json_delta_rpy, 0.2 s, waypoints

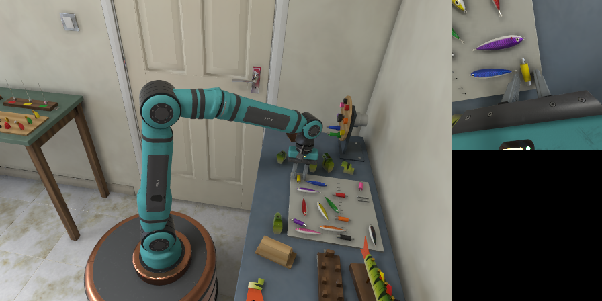R 602 247 25, 0 -14 -99, -100 -5 0, 29. Base. Camera 518 -733 875, -18 77 -61, 97 22 0

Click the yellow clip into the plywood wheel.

{"arm": {"position": {"x": 0.1, "y": -0.5, "z": -2.1}, "rotation": {"roll": 0.1, "pitch": -0.1, "yaw": 0.1}}, "base": {"forward": 0.1, "left": 0.0, "turn_left": 0.0}}
